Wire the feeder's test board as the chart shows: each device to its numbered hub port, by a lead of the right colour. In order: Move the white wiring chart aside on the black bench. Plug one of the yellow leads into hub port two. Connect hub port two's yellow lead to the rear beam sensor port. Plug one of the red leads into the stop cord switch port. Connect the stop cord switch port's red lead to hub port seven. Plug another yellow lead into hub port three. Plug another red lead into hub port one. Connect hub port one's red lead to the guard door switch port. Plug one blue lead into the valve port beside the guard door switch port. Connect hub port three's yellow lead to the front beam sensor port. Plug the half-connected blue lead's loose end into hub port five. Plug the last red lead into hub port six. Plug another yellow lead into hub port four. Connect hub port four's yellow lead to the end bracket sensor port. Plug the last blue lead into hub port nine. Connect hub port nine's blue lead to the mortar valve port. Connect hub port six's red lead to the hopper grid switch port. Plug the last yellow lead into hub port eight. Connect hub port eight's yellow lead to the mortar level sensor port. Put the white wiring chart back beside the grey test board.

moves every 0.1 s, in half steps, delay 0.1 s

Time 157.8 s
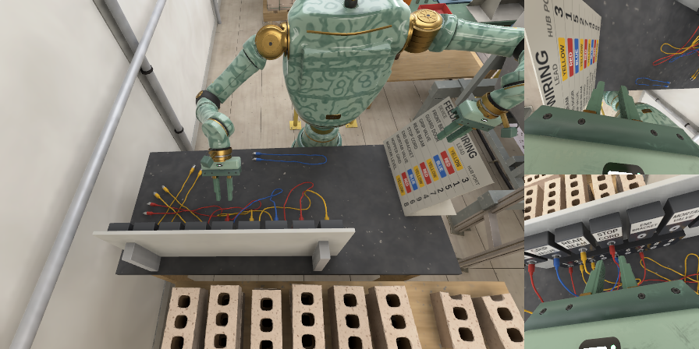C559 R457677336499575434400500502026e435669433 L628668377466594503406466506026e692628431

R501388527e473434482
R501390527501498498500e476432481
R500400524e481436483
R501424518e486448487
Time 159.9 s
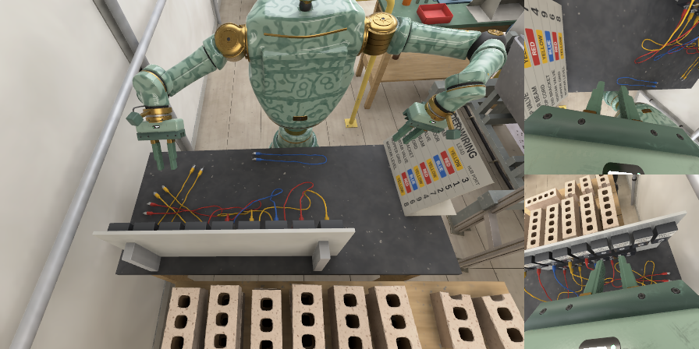C559 R421645343500575434400500501026e391649427 L591668377466594502406466506026e655628431

B500445500
B501451500
B501455500
B500461501
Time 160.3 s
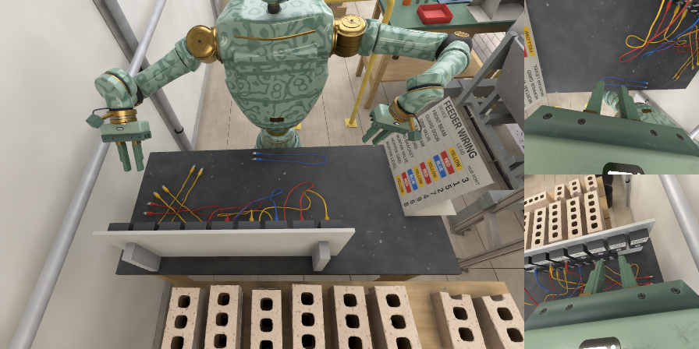C559 R398645343500575434400500501026e369649427 L568667377466594502406466506026e632628431

B500468501
B500477500
B500486500
hold
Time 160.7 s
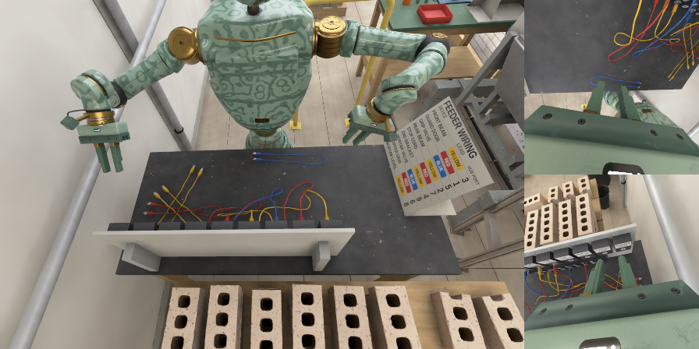C559 R384645343500575434400501501026e355649427 L554667377466594502406466506026e619628431

hold
hold
hold
hold
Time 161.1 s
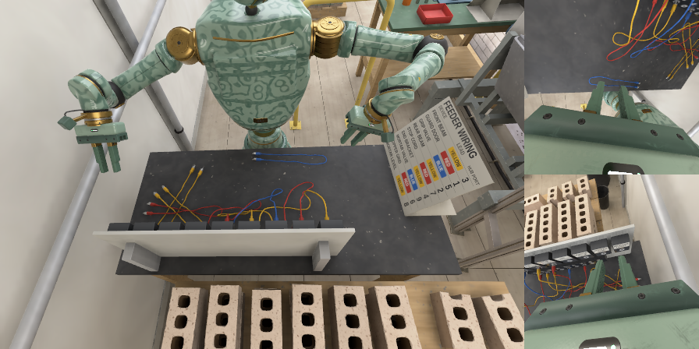C559 R384645342500575434400500501026e354649426 L554668377466594502406466506026e617628431

hold
hold
R492510499509510500506
R481526494516522498500
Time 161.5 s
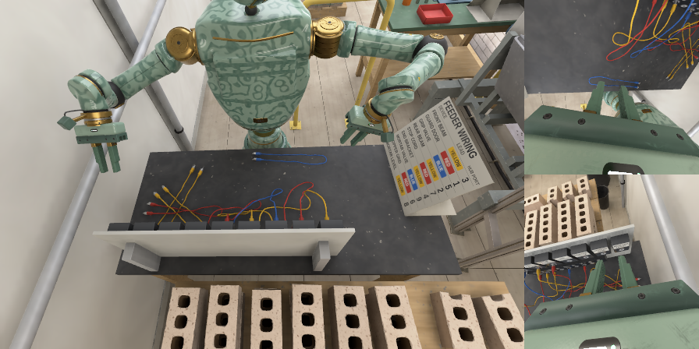C559 R384645342500575434400500501026e354649426 L554668377466594502406466506026e617628431

R474548489519536497500
R474572484517550496500
R480590480504558500500
R487602479492560503500e526550485
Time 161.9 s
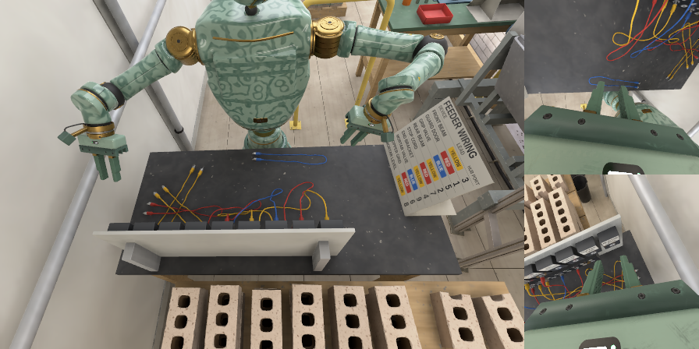C559 R379655340486583445403500525032e355648423 L554668377466594502406466506026e617628431

R494608478485560509500
R496610479484562513500
R494608489485560513500
R489610500489558510500
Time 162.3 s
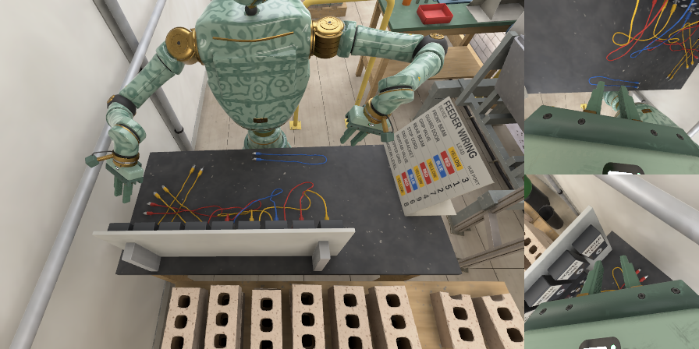C559 R377674336463578450420500559032e362659419 L554668377466594502406466506026e617628431

R482606521495556507500
R474608539499554502500
R471606553500552500500
R469602556501552498500
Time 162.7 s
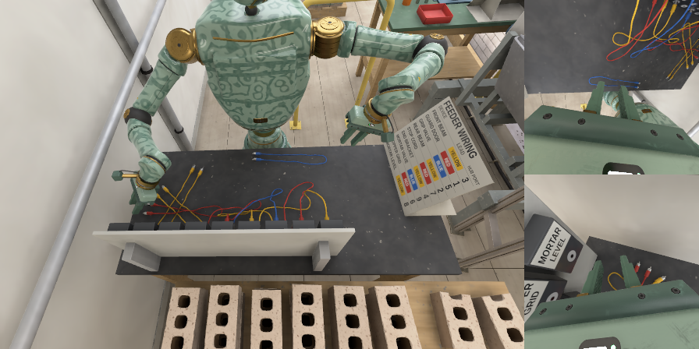C559 R373700339438572469455500589032e371671417 L554668377466594502406466506026e617628431

R469600556502552496500
R471592551500546496500e521528511
R479572539501536498500e514516508
R487544525501522498500
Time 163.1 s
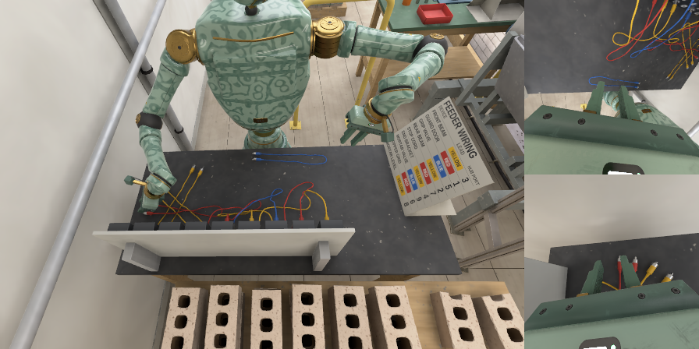C559 R367720350433574493490500600032e376679421 L554668377466594502406466506026e617628432

R494520513501510498500
R498506506
hold
hold
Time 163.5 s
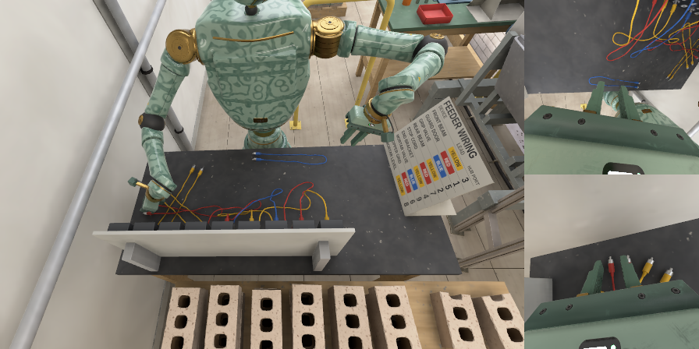C559 R365727354433574501501500600032e377681421 L554668377466594502406466506026e617628432

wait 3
R497514497500504500500
R492530492500506500500
R490544489500508500500
R490550489498508499500
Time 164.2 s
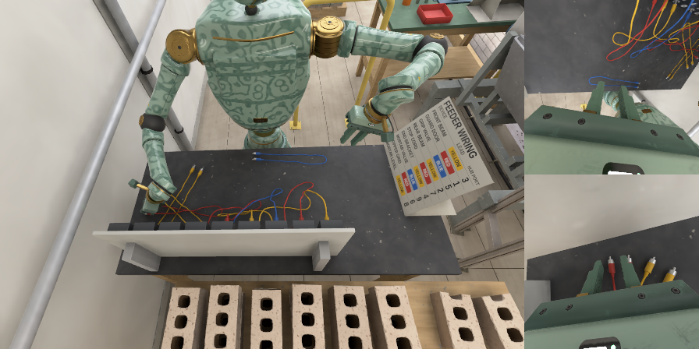C559 R364730353433574502503499600032e379681420 L554668377466594502406466506026e617628432

R493548495
R496538498
R500528500
R500520500
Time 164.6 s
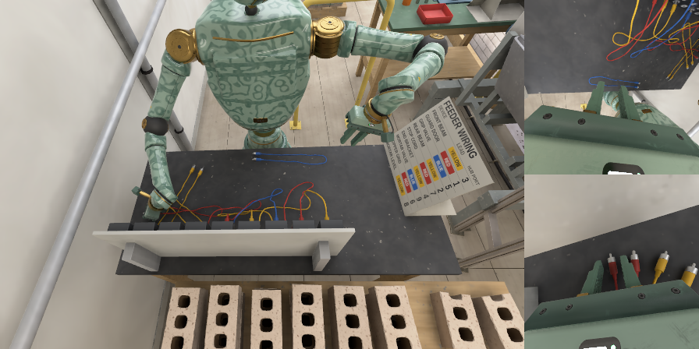C559 R362739352433574505507500600032e382681417 L554668377466594502406466506026e617628431

hold
R500506500500500500497
R500506500500500500468
hold
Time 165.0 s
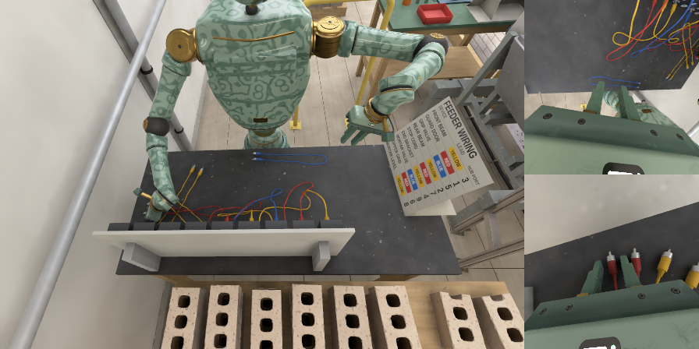C559 R362741352433574505506500600030e383682417 L554668377466594502406466506026e617628432

hold
hold
hold
hold
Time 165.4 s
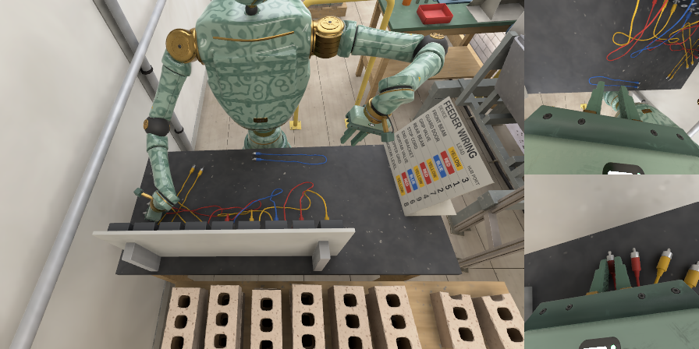C559 R363741352433574505506499600013e383682417 L554668377466594502406466506026e617628431

hold
hold
R498496499
R498480499
